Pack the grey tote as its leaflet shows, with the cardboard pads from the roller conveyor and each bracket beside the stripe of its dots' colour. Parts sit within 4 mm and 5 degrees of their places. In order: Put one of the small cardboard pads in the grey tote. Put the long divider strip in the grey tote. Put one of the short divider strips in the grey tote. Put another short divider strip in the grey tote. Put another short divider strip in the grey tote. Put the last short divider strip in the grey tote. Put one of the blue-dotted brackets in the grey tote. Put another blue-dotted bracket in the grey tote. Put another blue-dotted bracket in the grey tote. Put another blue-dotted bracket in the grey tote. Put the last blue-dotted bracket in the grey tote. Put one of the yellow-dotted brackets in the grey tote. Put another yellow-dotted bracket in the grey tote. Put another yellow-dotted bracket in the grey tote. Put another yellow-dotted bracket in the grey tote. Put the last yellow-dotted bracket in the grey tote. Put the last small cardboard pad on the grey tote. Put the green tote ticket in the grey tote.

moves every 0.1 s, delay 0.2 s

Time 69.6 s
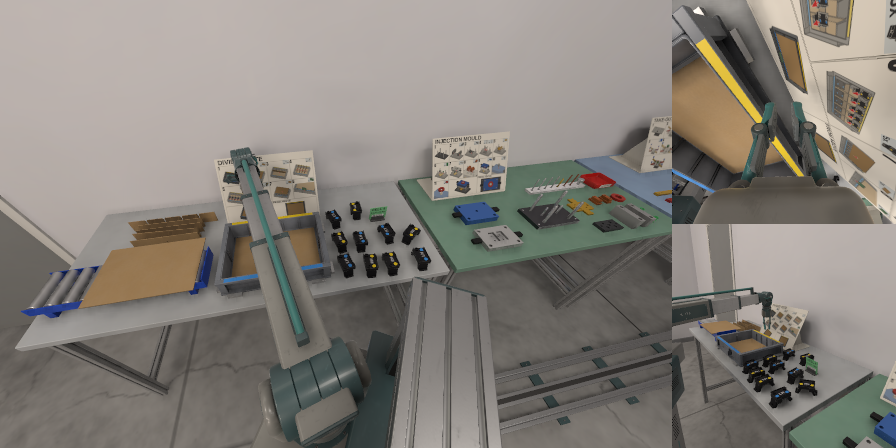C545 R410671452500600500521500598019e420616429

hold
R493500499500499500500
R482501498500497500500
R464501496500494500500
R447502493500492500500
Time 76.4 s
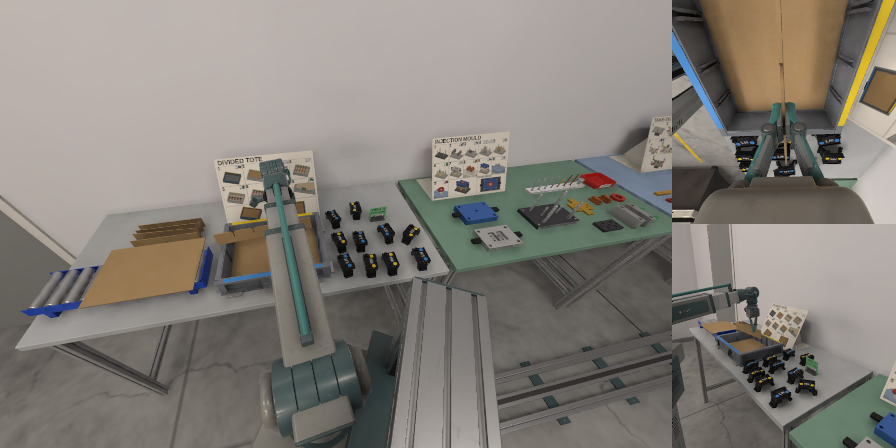C545 R458660414506600501481500598002e462607389

hold
hold
R500504500501501499500
R500508500
R500513499
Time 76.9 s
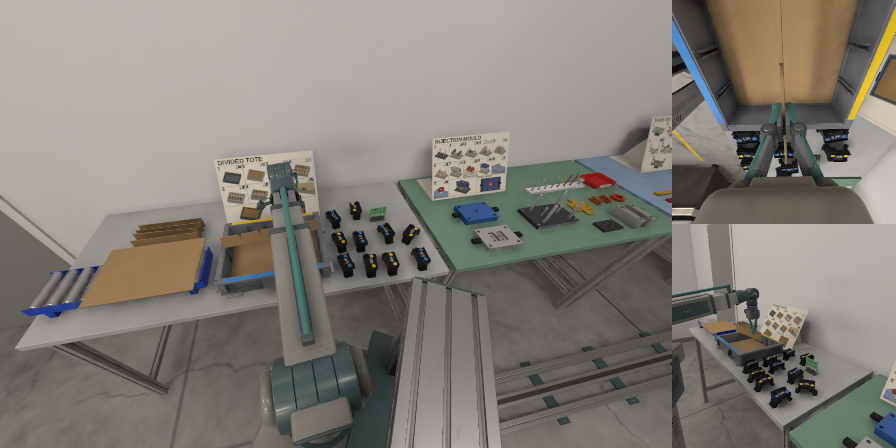C545 R461661413507600501481500598002e463608389

R500515499500500500500
R499514499500500501500
R498513500
R498511500500500502500
R500512500499500503500
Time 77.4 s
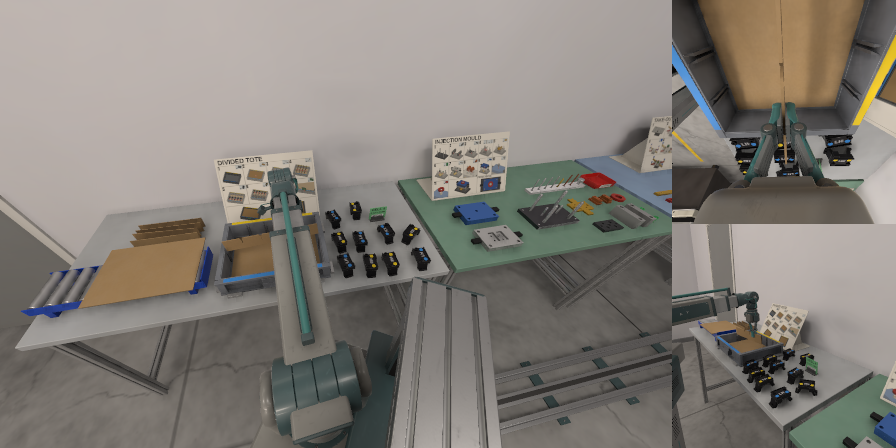C545 R461667413507600501482500598002e463612388

R501514500499500504500
R502518500499500504500
R502521501500500504500
R502524501500500503500
R501526501
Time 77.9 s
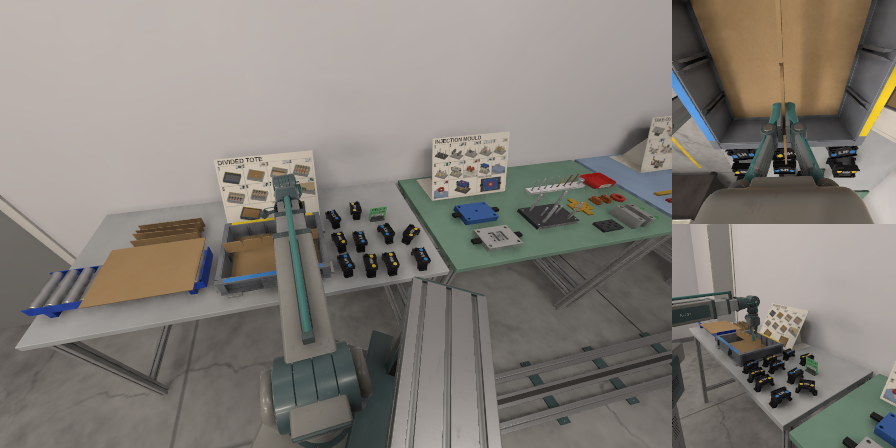C545 R461673413503600500482500598002e465618388

R501525500500500501500
R501521500
R501517500
R500512500
R500508500500500500513
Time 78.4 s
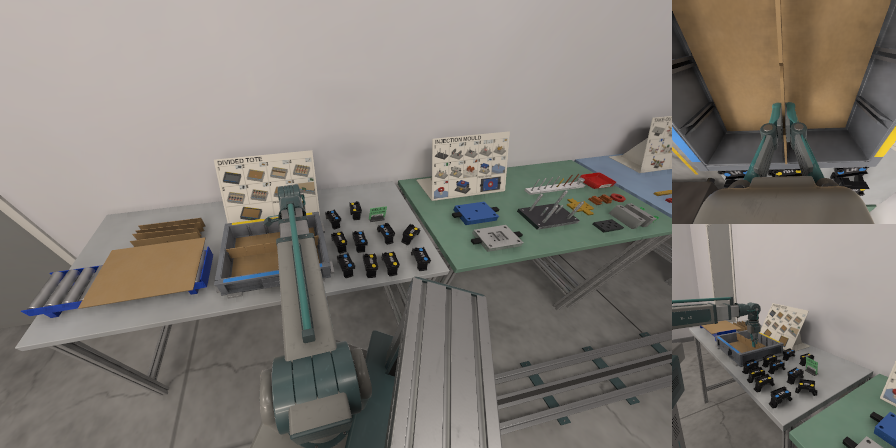C545 R462683413501600500482500598002e467626388

hold
hold
hold
hold
hold
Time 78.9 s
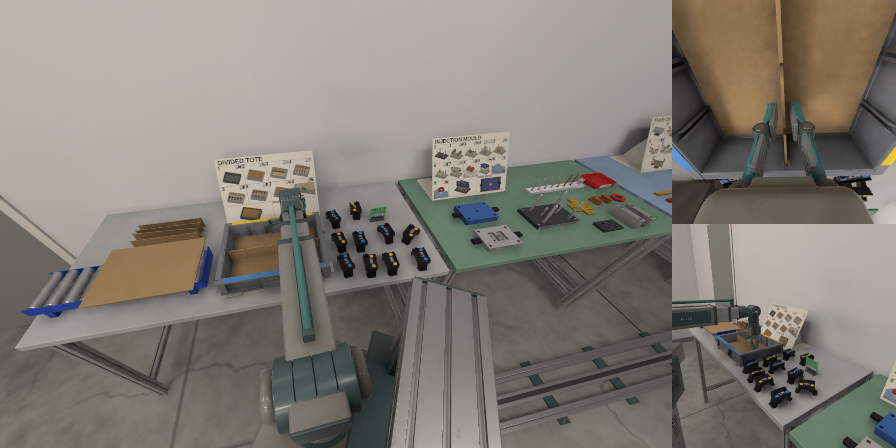C545 R462685413500600500482500598019e467627389

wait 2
R500493500
R499484500
R496470500
R490461500
R474466502
R456476503
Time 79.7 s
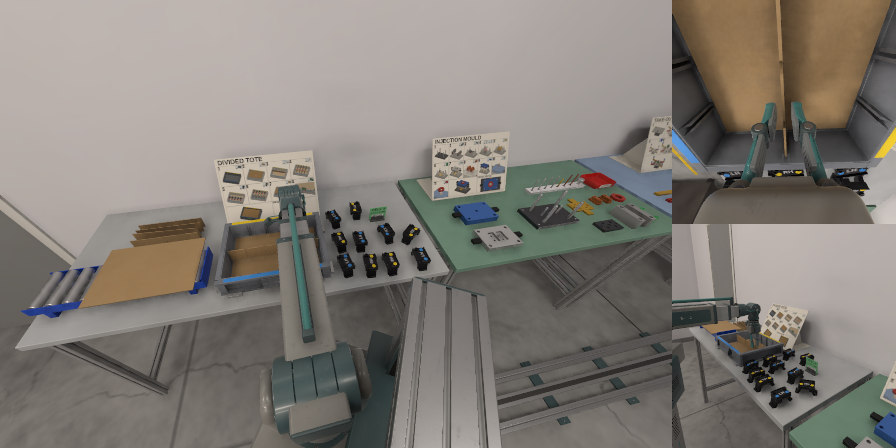C545 R461679413501600501482500598019e466621388

R436488505
R424493506
R418496506
R417496506
R417497506
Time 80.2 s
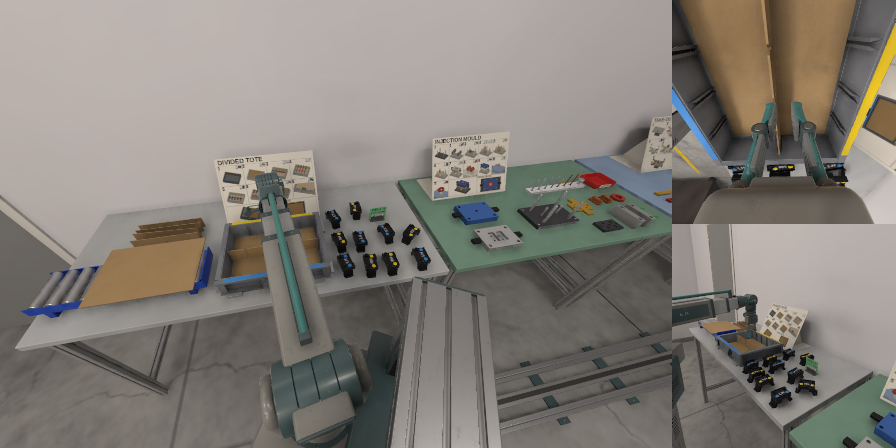C545 R442670415501600501482500598019e450615391

R417498506
R416499506
R416500506
R416501507
R417502507
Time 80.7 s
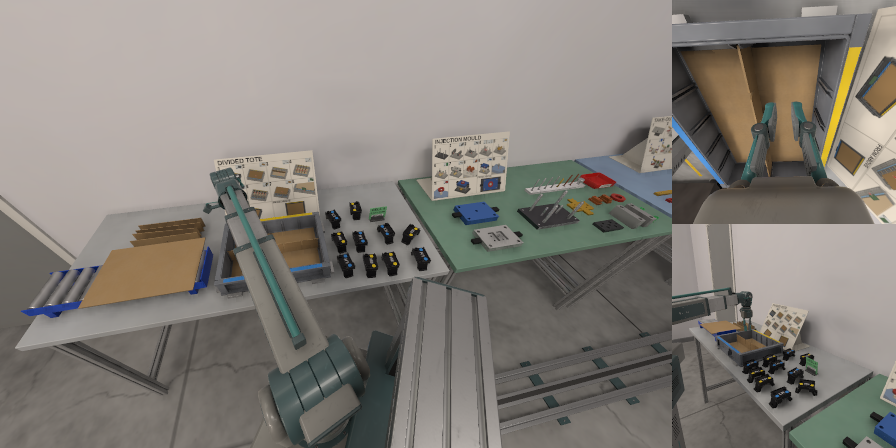C545 R403669418501600500482500598019e413614397

R417503507
R417504506
R417505506
R418506506
R422506506
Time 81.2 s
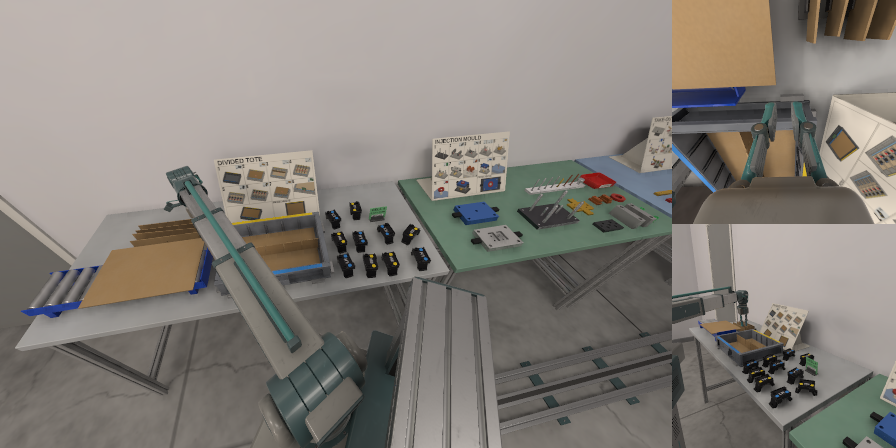C545 R368670421501600500482500598019e380615402

R430505505
R446503504
R464502502
R481501501
hold
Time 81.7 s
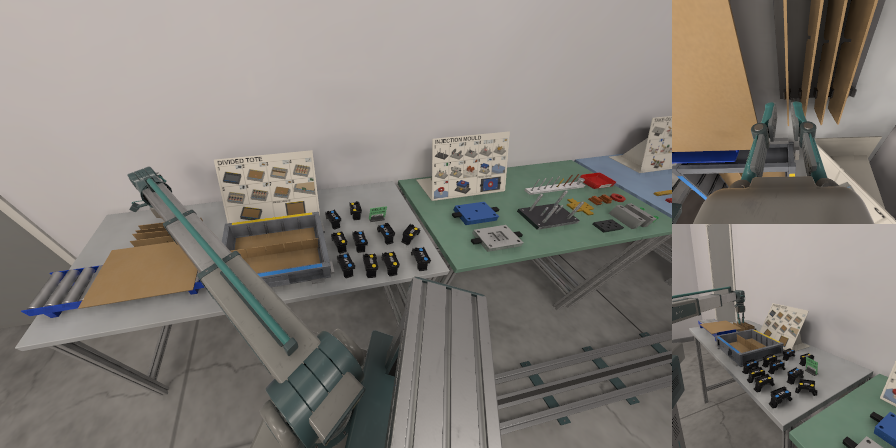C545 R340672424501600500482500598019e357616406

hold
hold
hold
R500503500
R500508500
R500516500
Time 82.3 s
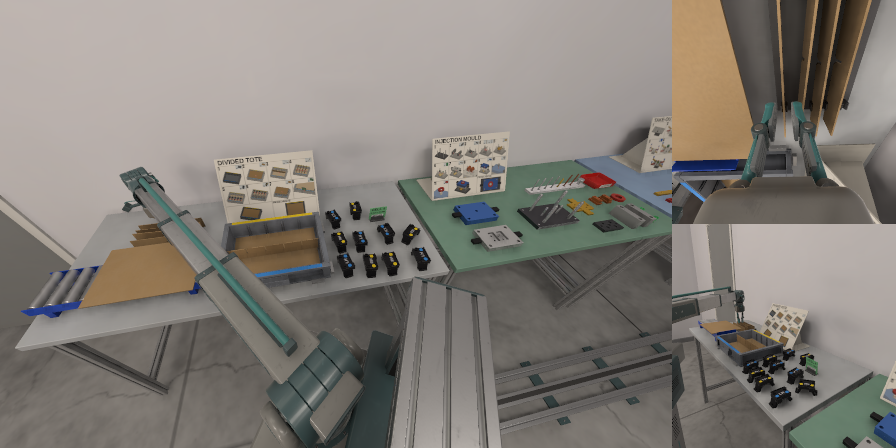C545 R335673424501600500482500598019e353617406

R500523500
R500528500
R500528500
R499522500
R499516499
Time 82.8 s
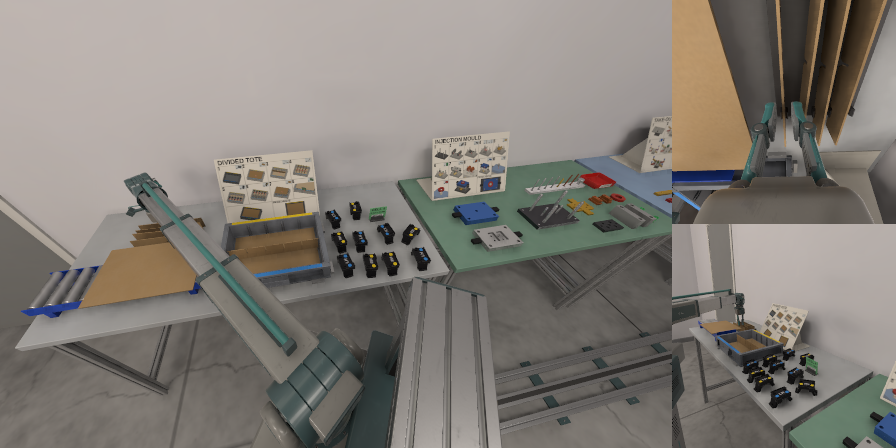C545 R335681424501600500482500598019e353625406

R500508499
hold
R500501500
R500500500499500501481
hold
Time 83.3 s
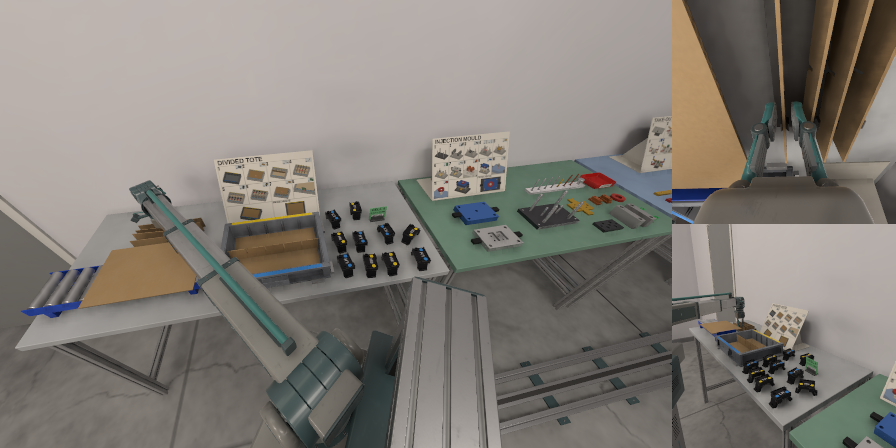C545 R335686424501600500482500598019e353629406

R500500500
R500500500500500500500
hold
hold
hold
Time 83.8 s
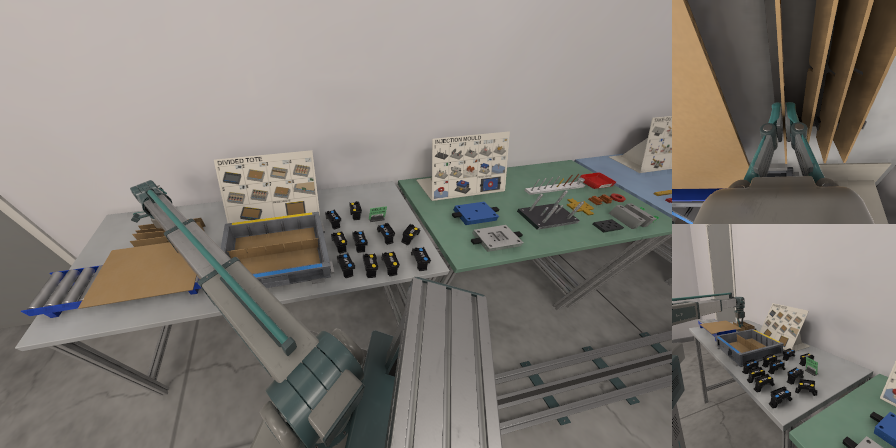C545 R335686424500600500482500598002e353629407

hold
R500493500
R500484500
R500468500
R501455500
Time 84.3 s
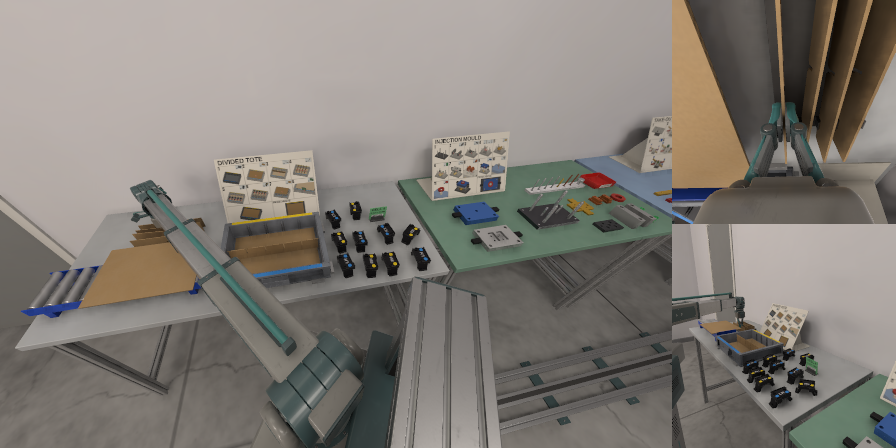C545 R335684424500600500482500598002e353627407

R504450500
R510452499500502500500
R525466497499508500500
R542478494499514499500
R559489492499520499500
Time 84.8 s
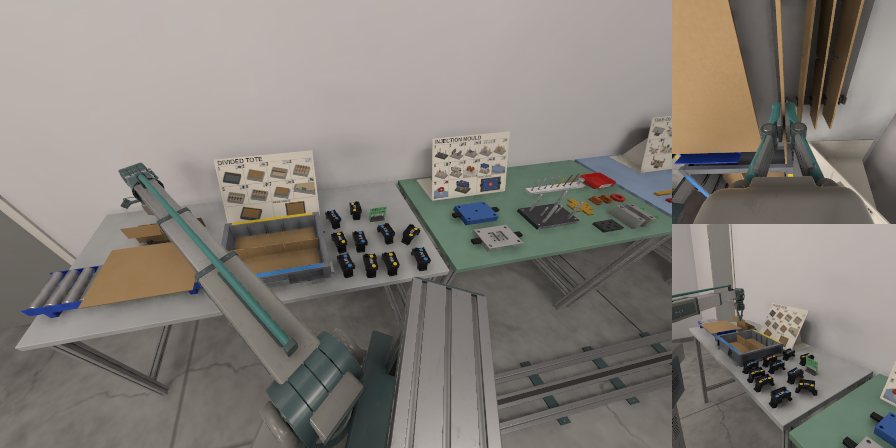C545 R338665423500600500484500599002e356610406

R571492490499524499500
R577494489498526499500
R579494489498527499500
R579495489498527499500
R579495488498527498500
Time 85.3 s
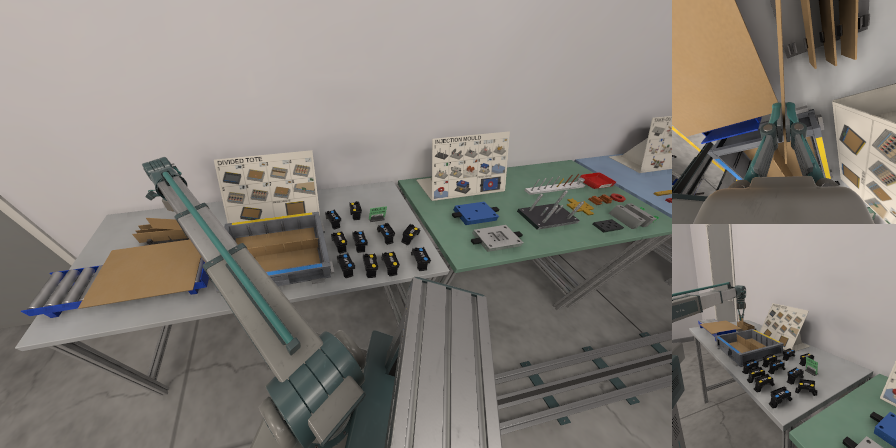C545 R367661419500600498518502598002e383607402

R579496488498528498500
R579497489498528498500
R579498489499527498500
R579499489499527497500
R579500488499527497500
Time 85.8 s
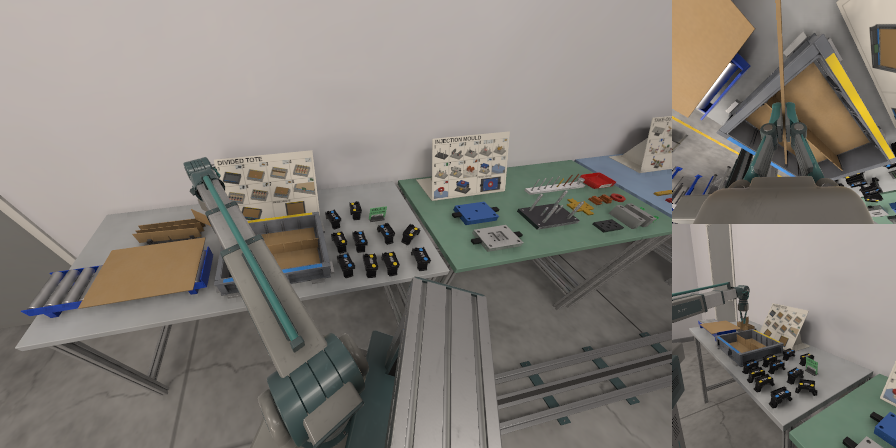C545 R400660414500600495556504583002e414606396

R579500489498527497500
R579501489498527497500
R579502489498527497500
R579503488499527497500
R578503489499526497500
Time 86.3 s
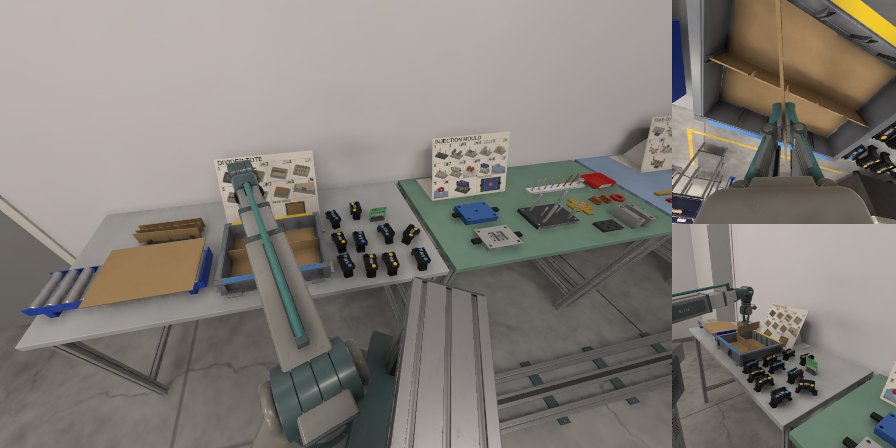C545 R434660409501600492584504554002e443607390

R572502490499524497500
R562502491499521497500
R546501494499516497500
R531501496499511498500
R516500498
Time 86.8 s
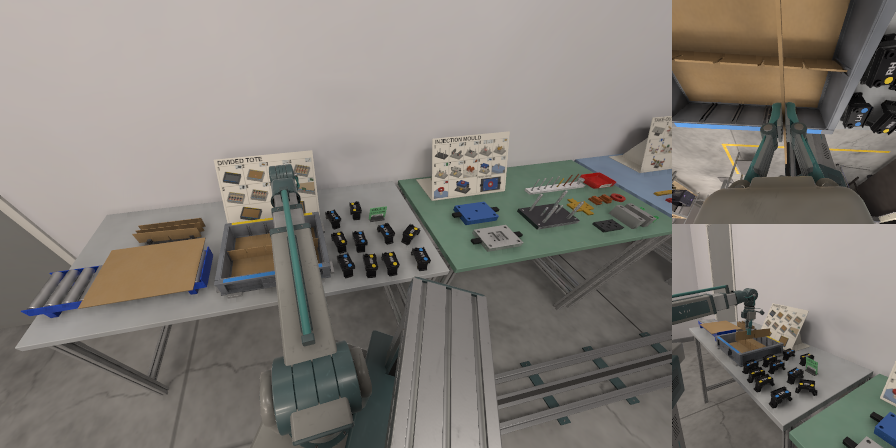C545 R463661404501600490597501523002e467608386

R506500499500502499500
R501500500
hold
hold
R500505501
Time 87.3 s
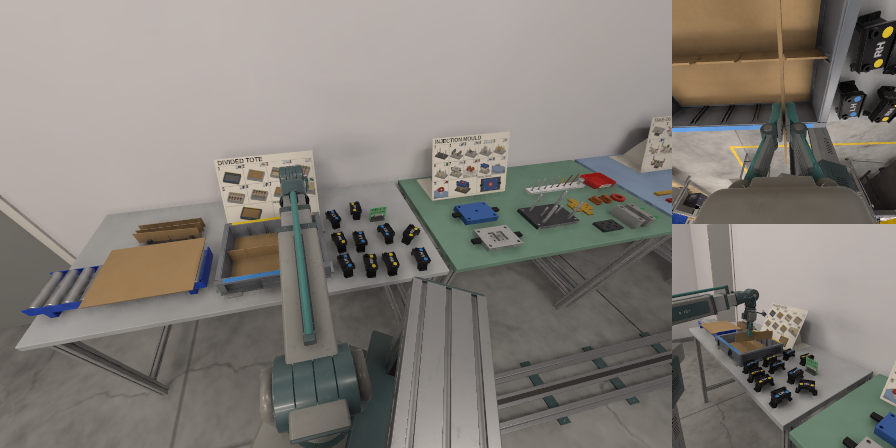C545 R467661404502599490598500518002e470608385

R500509501
R500514501
R500515501
R500514501501500500500
R500512502502500501500
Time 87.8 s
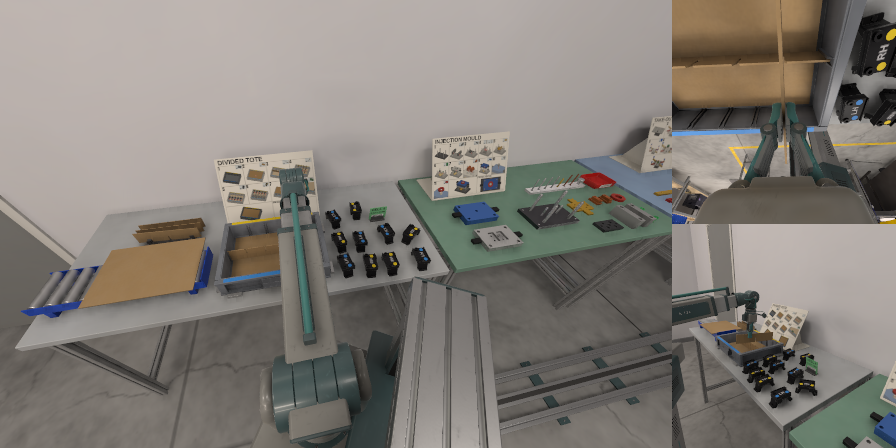C545 R467665404502599490598500518002e470611385

R500510501503500501500
R500511500504500501500
R500513499505500501500
R500517498505500501500
R500520498505500501500
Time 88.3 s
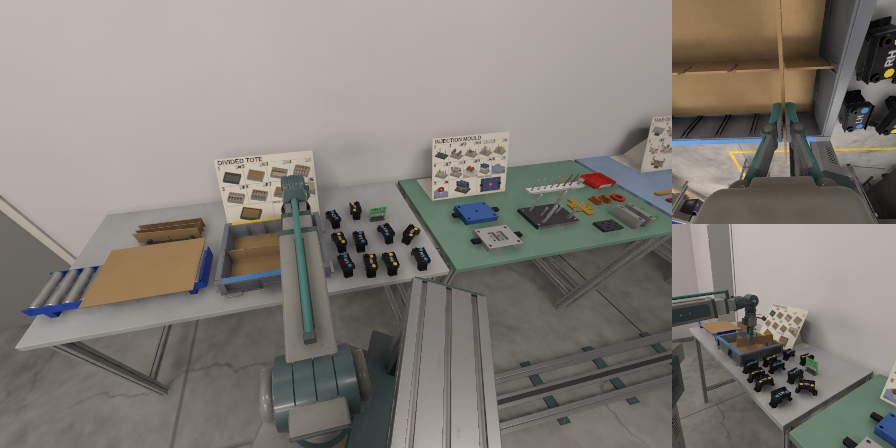C545 R467670404501600494598500518002e471615383

R500524498505500501500
R500525498
R501524499
R501521499
R500517500
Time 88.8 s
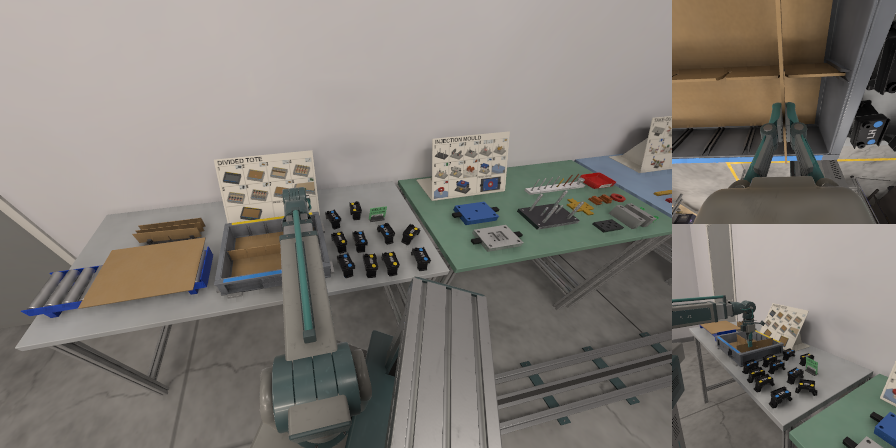C545 R467680403500600500598500518002e472623379

R500512500
R500508500500500500513
hold
hold
hold
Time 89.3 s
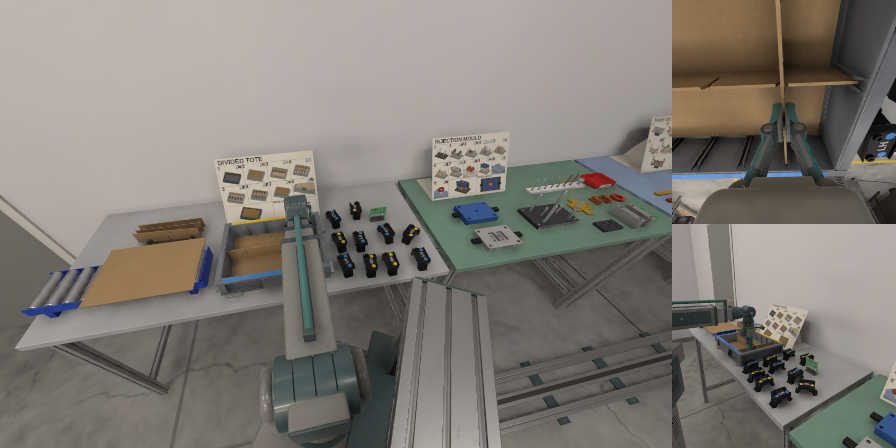C545 R467685403500600500598500518004e472627379

hold
hold
R500493500
R499484500
R497470500
R492462501500499500500
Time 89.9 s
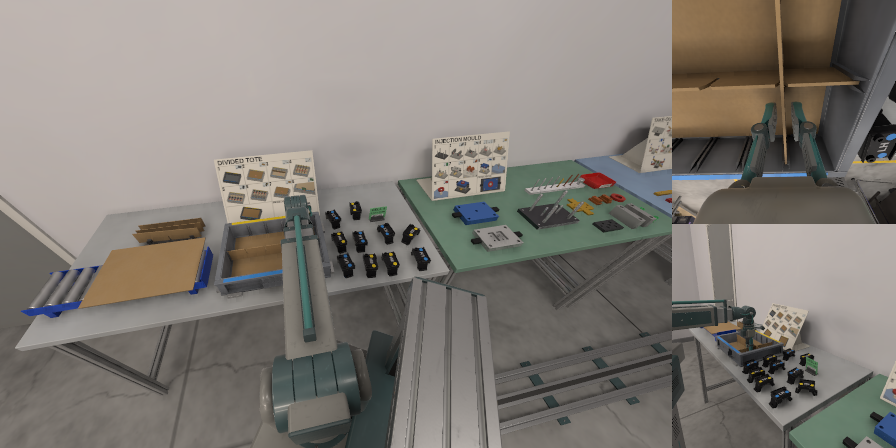C545 R467684403500600500598500518019e472626379

R478466504500494500500
R461476508500487500500
R442487512500480500500
R429493515500476500500
R422496516500473500500
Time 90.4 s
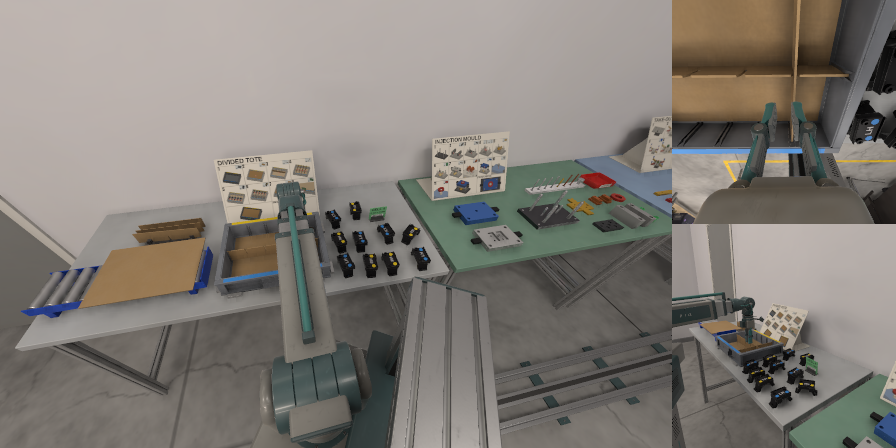C545 R461672405500600500597500524019e466617380

R419496516500473500500
R419497515500472500500
R419497515500472501500
R419498515500472501500
R419499516500473501500
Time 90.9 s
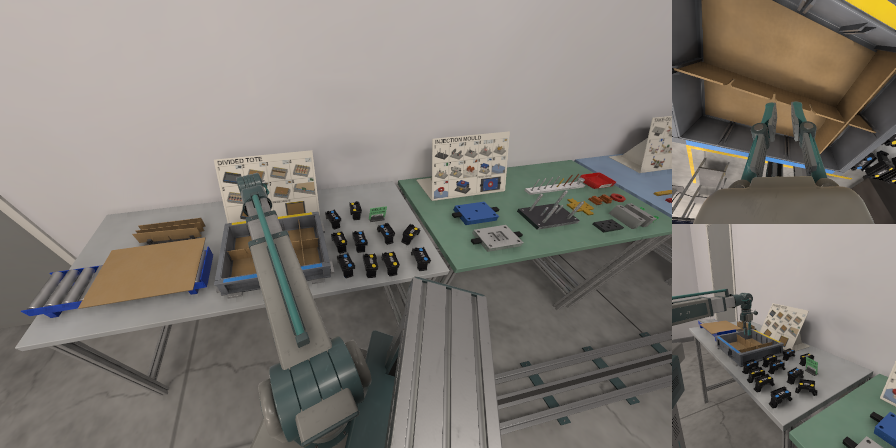C545 R426669412501600500579499562019e433614390

R419500516500473500500
R419501516500473500500
R419502516500473501500
R419503516500473501500
R419504516500473501500
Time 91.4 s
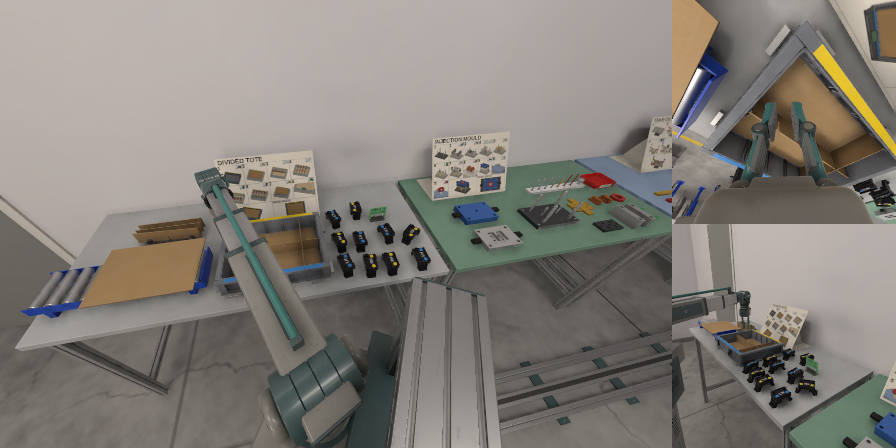C545 R391669419501600500548499588019e402614399

R419504516500472500500
R420505516500472500500
R421505515500473500500
R427505514500475501500
R436504513500478501500
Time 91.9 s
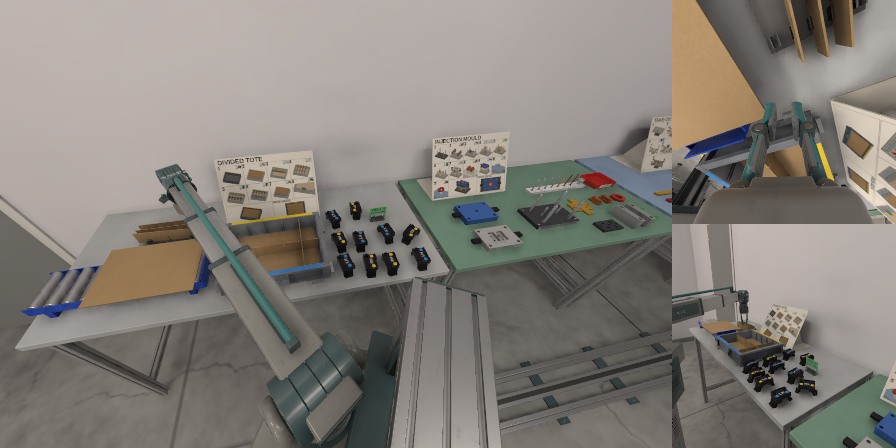C545 R357671426501600500509500600019e370616408

R452503509500484501500
R468502507500489500500
R483501503
hold
hold
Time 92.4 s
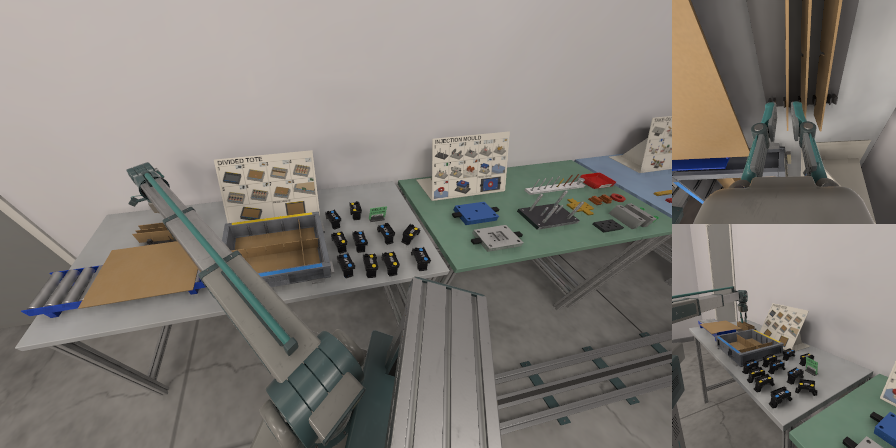C545 R334672431501600500482500598019e351617413

R500500500500500501500
hold
hold
R499503500500501500500
R498507500500502500500
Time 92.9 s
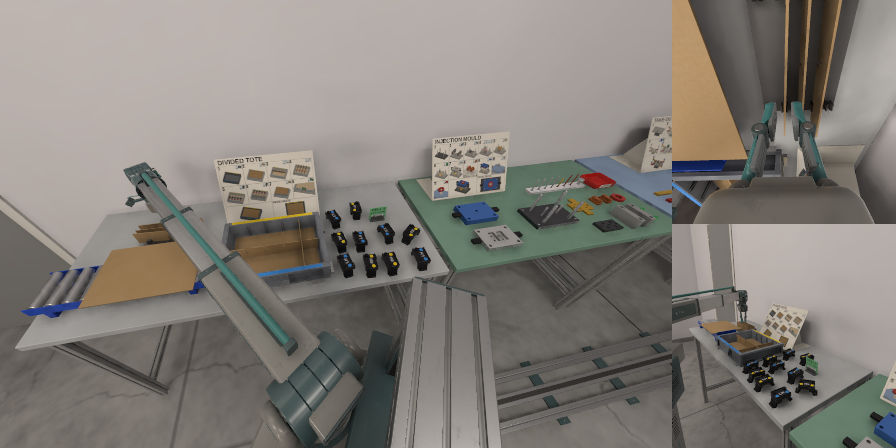C545 R333673431500600500481500598019e351617413

R496515501500504500500
R495522501500505500500
R496528501
R498529500
R499523500
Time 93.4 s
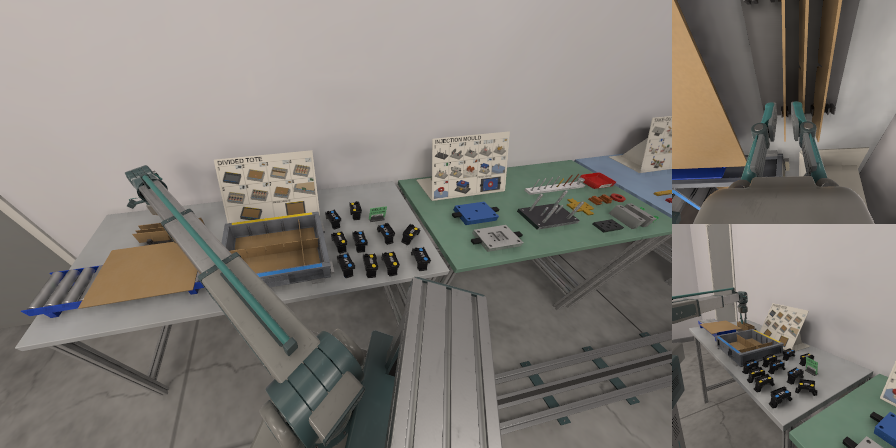C545 R332678431500600500486500599019e350622414

R500517500
hold
hold
hold
R500500500500500500481
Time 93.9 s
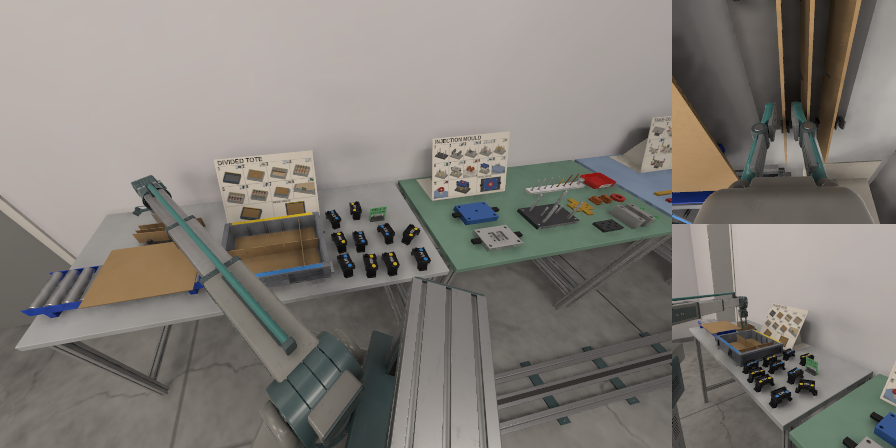C545 R332686431500600500487500599019e350629414

hold
hold
hold
hold
hold
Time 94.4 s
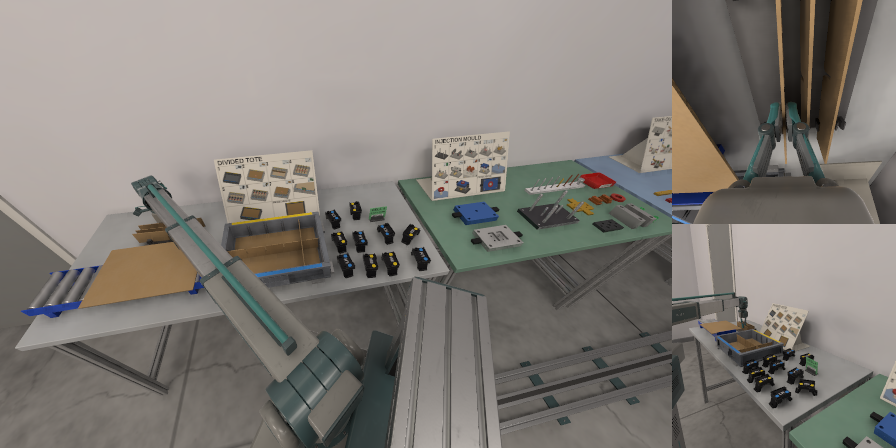C545 R332686431500600500487500599003e350629414

hold
hold
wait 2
R500493500
R500484500
R500467500
